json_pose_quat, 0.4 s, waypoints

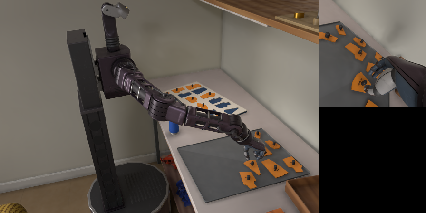R 460 -585 49, 0 0 -100, 99 -16 0, 24, tips 13 21 105, 20 58 105, 5 58 105, -8 34 56, -18 33 50. Base. Camera -91 -1298 782, 22 84 -49, 95 -30 -8
{"arm": {"position": [0.460, -0.585, 0.049], "rotation": [0.000, -0.761, -0.649, -0.002], "gripper": 0.024, "thumb": [0.013, 0.021, 0.105], "index": [0.020, 0.058, 0.105], "middle": [0.005, 0.058, 0.105], "ring": [-0.008, 0.034, 0.056], "little": [-0.018, 0.033, 0.050]}, "base": [0.000, 0.000, 0.000]}

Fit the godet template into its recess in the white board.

{"arm": {"position": [0.461, -0.585, 0.028], "rotation": [0.000, -0.761, -0.649, 0.002], "ring": [-0.009, 0.034, 0.055]}}
